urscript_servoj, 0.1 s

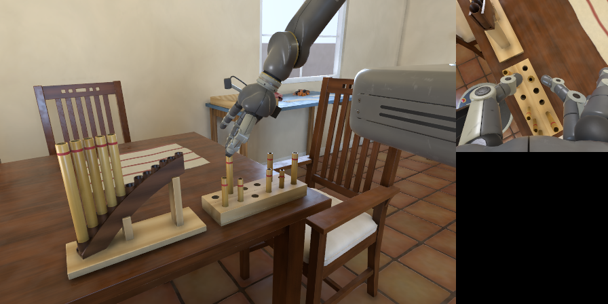R joints 31 50 46 122 -21 10 31, 536 202 181, 15 50 -85, 96 -28 0, 37, tips 0 -31 176, 30 124 157, 0 29 178, -30 125 157. Torso joints 866. Camera -145 426 402, 90 -28 -32, -31 -95 -3
servoj([0.5477, 0.8708, 0.7945, 2.1326, -0.3738, 0.1822, 0.5434])
rq_move(194)
set_thumb([0.000, -0.031, 0.176])
set_index([0.030, 0.124, 0.157])
set_middle([0.000, 0.029, 0.178])
set_ring([-0.030, 0.125, 0.157])
set_torso([0.866])

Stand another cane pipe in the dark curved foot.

servoj([0.5205, 0.9033, 0.7608, 2.1216, -0.3745, 0.1498, 0.5454])
rq_move(212)
set_thumb([0.000, -0.027, 0.176])
set_middle([0.000, 0.023, 0.178])
set_ring([-0.030, 0.124, 0.158])
